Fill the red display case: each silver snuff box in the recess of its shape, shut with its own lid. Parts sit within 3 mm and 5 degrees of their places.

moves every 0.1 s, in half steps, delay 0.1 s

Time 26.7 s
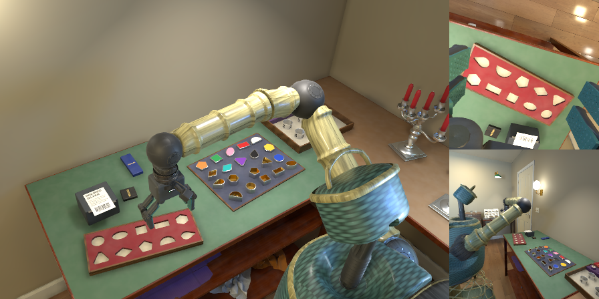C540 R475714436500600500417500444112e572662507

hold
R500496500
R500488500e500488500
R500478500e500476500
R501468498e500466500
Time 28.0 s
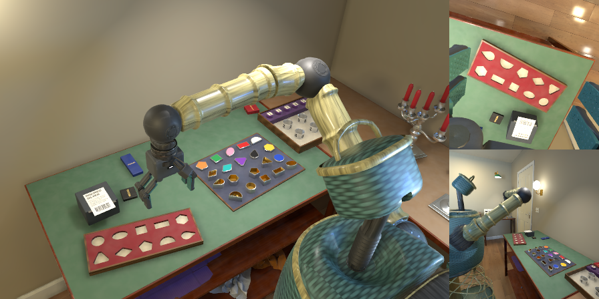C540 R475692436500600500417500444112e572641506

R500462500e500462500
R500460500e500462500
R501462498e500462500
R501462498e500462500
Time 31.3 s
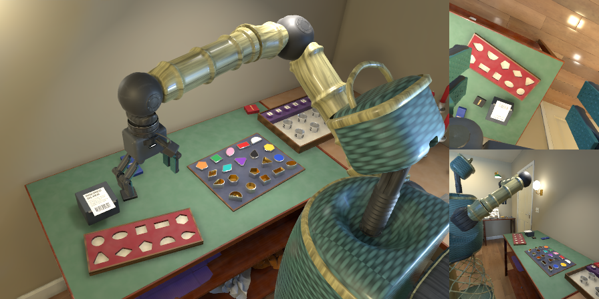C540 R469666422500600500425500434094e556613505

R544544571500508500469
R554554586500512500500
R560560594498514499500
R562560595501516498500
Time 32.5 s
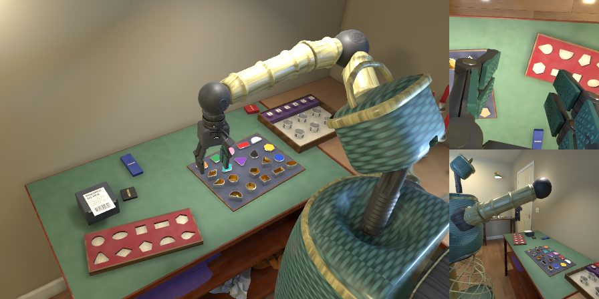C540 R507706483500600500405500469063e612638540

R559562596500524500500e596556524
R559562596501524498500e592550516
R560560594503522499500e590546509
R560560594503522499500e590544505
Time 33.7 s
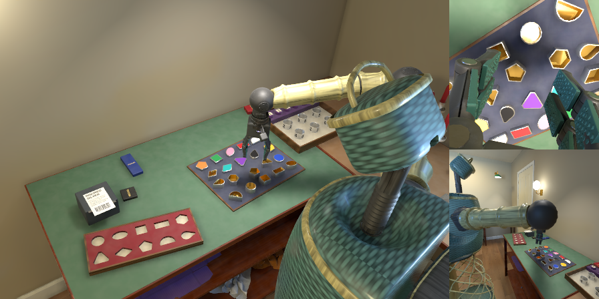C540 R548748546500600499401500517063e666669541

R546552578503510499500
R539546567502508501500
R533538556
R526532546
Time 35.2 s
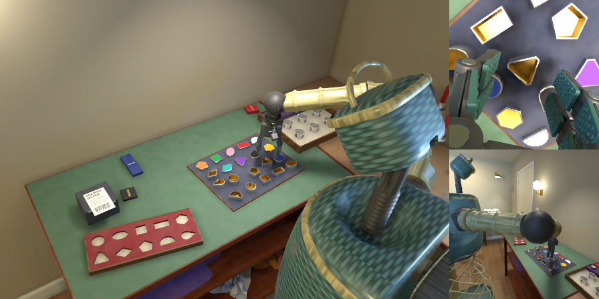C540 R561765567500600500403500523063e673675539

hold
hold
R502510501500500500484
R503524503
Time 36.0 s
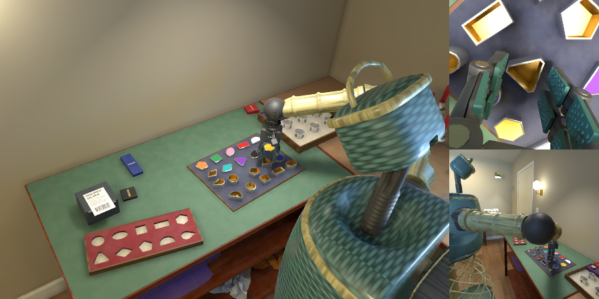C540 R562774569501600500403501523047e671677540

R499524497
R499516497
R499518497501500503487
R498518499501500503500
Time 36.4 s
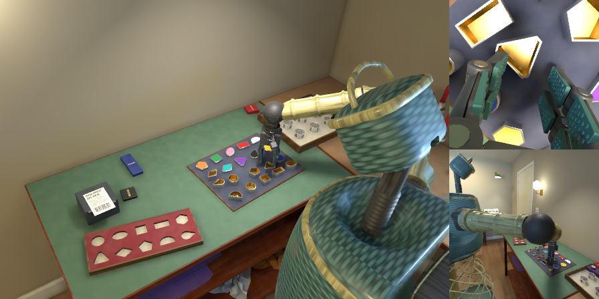C540 R562776569501600499403501523049e670678540

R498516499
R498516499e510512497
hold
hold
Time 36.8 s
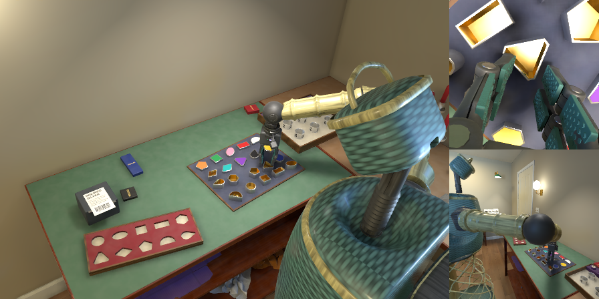C540 R562776568501600499403502523036e670679540

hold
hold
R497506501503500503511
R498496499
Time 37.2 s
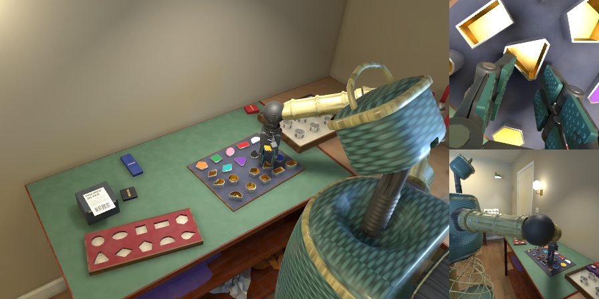C540 R562776569501600499403501522037e671679540

R500484500
R501470498
R499456497
R498452499
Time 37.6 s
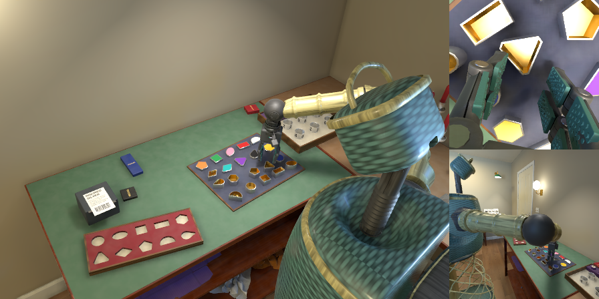C540 R562770568500600500403500523048e673677539

R498462499
R501476498
R500486500
hold
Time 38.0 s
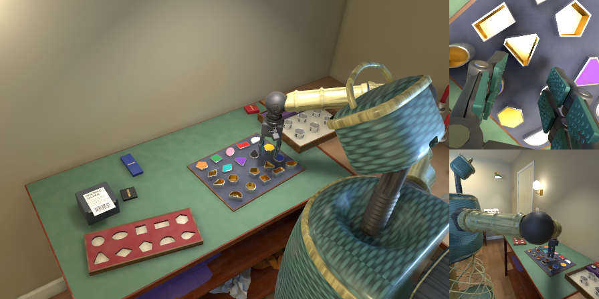C540 R562764569500600500403500523048e674675539

hold
hold
hold
R499504491500480500500
R500510483500456500500
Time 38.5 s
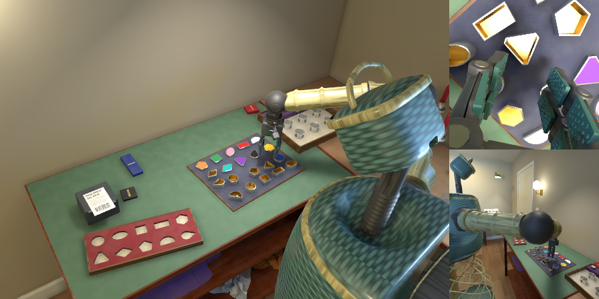C540 R562765568500600500401500517048e674675539

R500512483500446500500
R501510485500442500500
R501510485500440500500e500506500
R499508485500440500500e504508499
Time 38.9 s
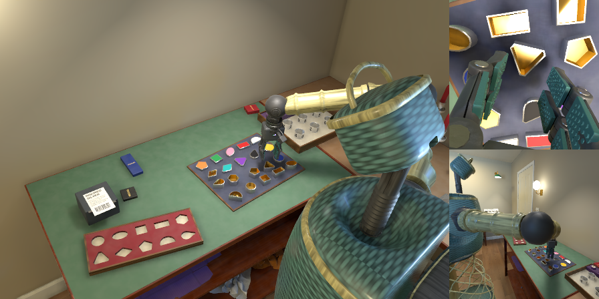C540 R562767565500600500404500473048e674676539

R499510485500440500500e497506501
R501512485500442500500e500502500
R500512487500456500500e500504500
R500510489500472500500e497504501
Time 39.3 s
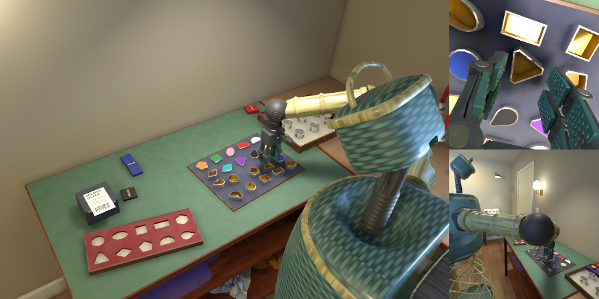C540 R562770562500600500423500437048e674677539

R500506494500486500500e500502500
R499502497
hold
hold
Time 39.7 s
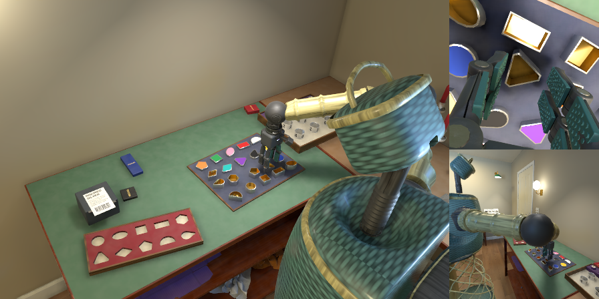C540 R562771561500600500427500432048e674677539

R498510499
R498522499
R498528499
R500526500
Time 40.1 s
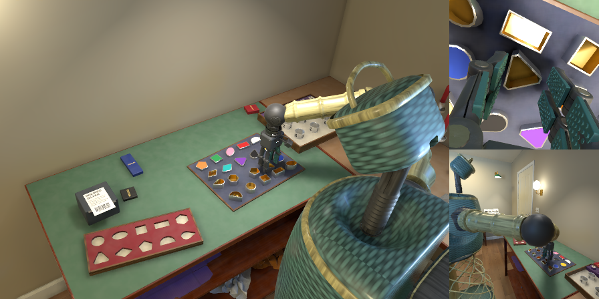C540 R562775561500600499427500432048e673678539

R500522500
R498514499
R498506499
hold
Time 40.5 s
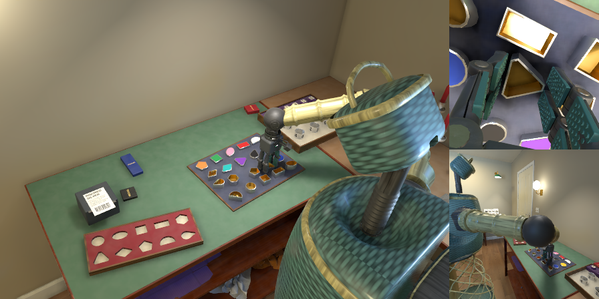C540 R562779561500600499427500432048e672679540

R501498498502500501487
hold
hold
R498500499
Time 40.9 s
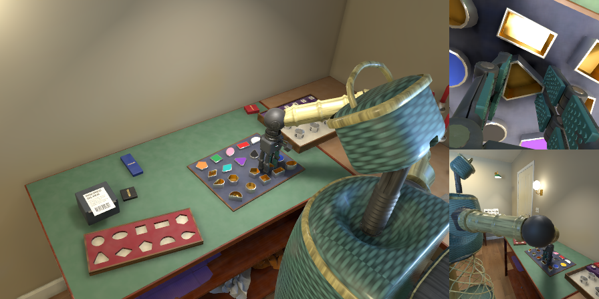C540 R562779561500600500427500432040e672679540

hold
hold
R501482498
R495462496
R475446480
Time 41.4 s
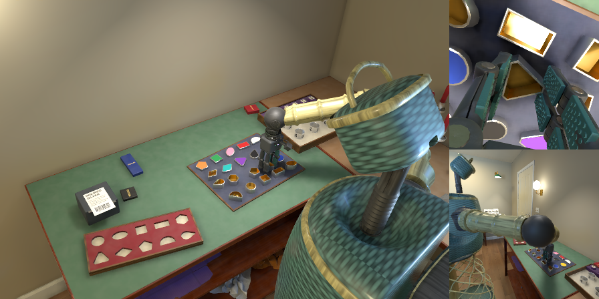C540 R561775561499600500427500432040e673678539

R452442461
R426452441499498497500e441482521
R407470428e418484528
R399488421500498500500e402486529
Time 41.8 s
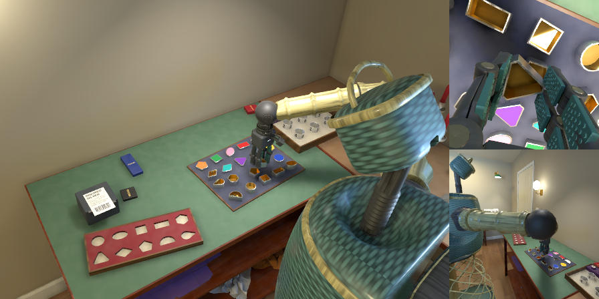C540 R549765552500600500427500432040e666674542

R397492420499498502500
R399496421499496502500
R399498421
R399500421500498500500e385494512
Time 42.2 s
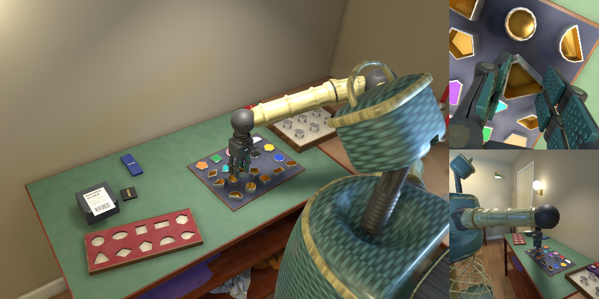C540 R524764532500600500428500430040e637670548

R398500423500496500500e383500507
R398500423e385498501
R397496420499498502500e383494494
R400500419499496502500e383498488
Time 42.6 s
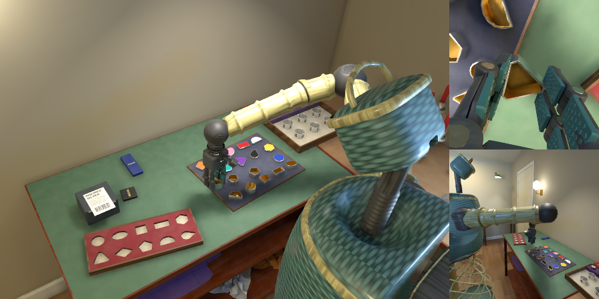C540 R501764515501600500430501429040e610669548

R399500421e383504483
R398498423499496502500
R398498423
R399500421500496500500
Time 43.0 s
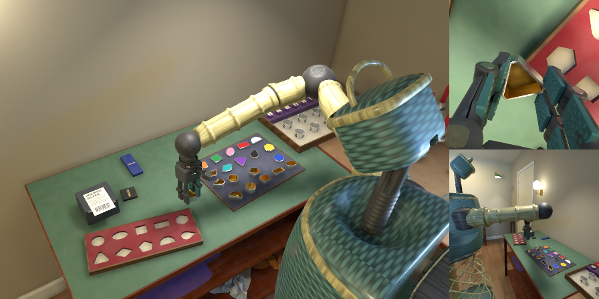C540 R478764498500600500432500427040e583669543

R399500421
R399500421499498502500e390512452
R400500423499496502500e399520451
R400498423
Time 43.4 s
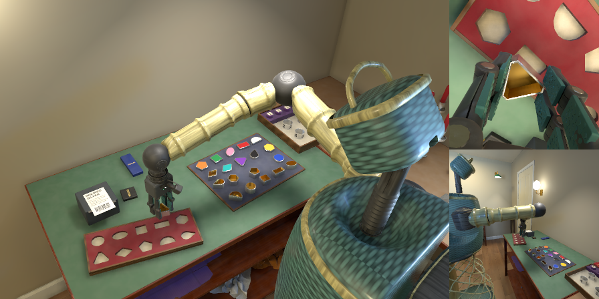C540 R456764480501600500434500425040e558672532

R398498423501498503500
R398500423501496503500
R401500426
R410504431
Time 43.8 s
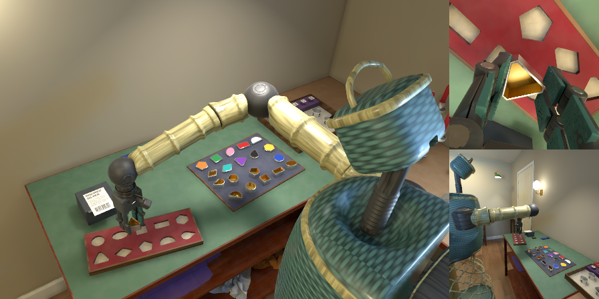C540 R436764465501600500435500424040e541674521

R418508438
R428512446501498503500
R440514455
R455516467
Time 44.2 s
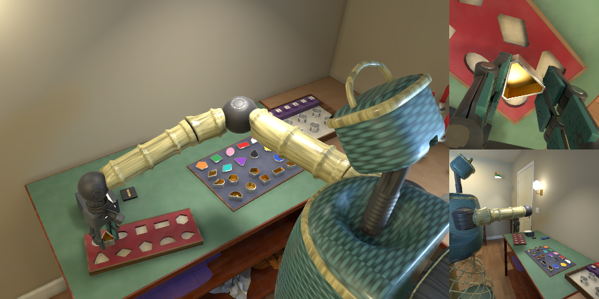C540 R417767450501600500436500423040e521679502

R468520478
R481520489
R491516497
R496508499
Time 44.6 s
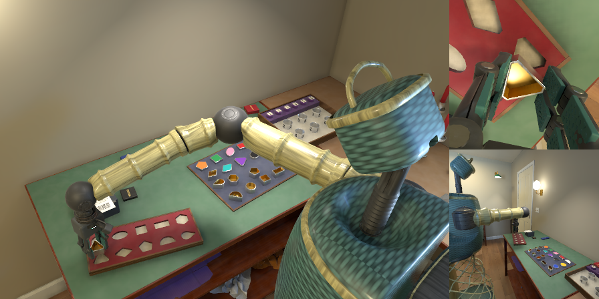C540 R412771447500600500436500423040e517682497

hold
hold
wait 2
R502500501
hold
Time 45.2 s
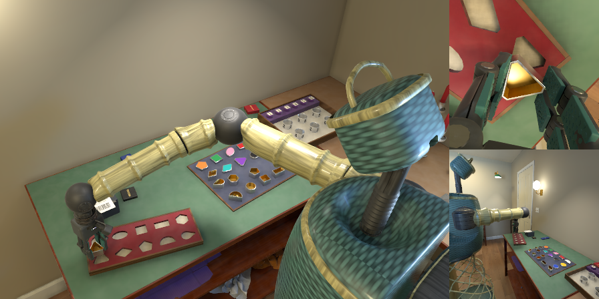C540 R412771447500600500436500423040e517683497

R501500503
hold
hold
hold
R510502491
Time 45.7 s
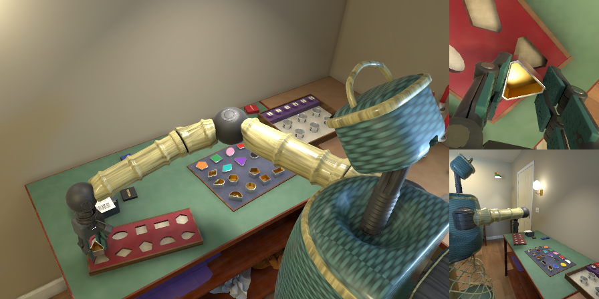C540 R412771447500600500436500423040e517683497

R516506485
R516512485
R511514487498500499500
R507514492
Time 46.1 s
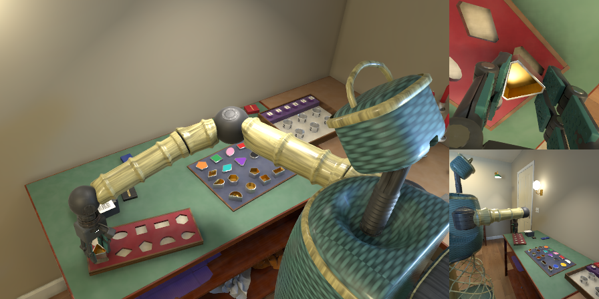C540 R415773444500600500436500423040e518683498

R503510497
R501510498
R500510500
R500510500
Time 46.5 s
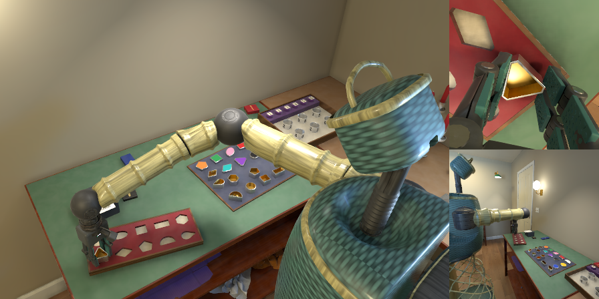C540 R416776444500600500436500423040e518685498

R500510500
hold
hold
R500500500500500500510
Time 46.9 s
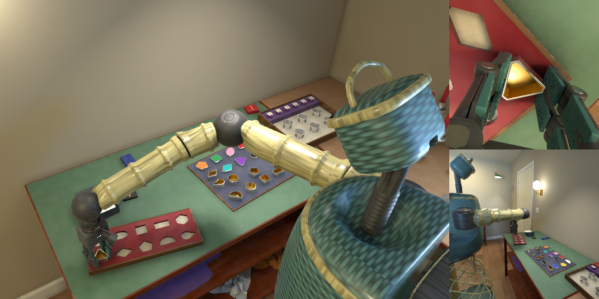C540 R415777444500600500436500423040e518685497

R500500500500500500508
hold
hold
hold
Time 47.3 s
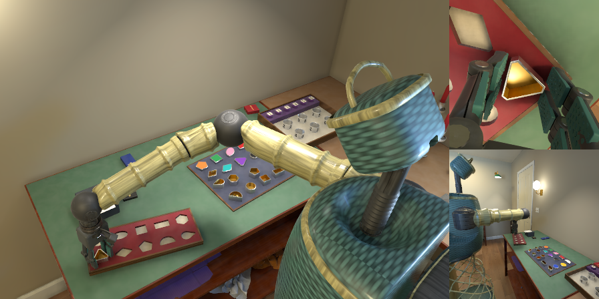C540 R415777444500600500436500423048e518685497

hold
R502482501
R507464505
R536458524
R568464546501502498500
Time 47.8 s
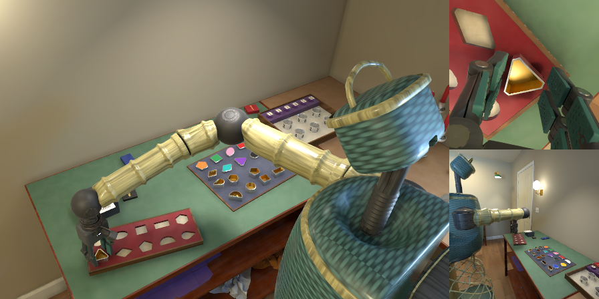C540 R417772445500600500436500423048e521681501

R593474566
R605486574500504500500
R609494575500506500500
R609498575e602486582
